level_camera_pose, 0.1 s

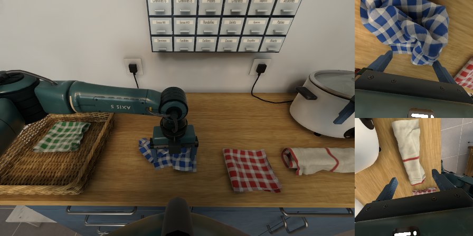R 479 302 274, -1 100 1, -1 1 -100, 91. L -10 412 273, -1 100 0, 100 1 7, 106. Base. Head 0 42. Camera 1358, 0 67 74, 100 0 0
R620576319499600501499501400091 L497603318499600500600501507106 B500500500 E500500

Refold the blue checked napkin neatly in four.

L496600318499600500600501508094
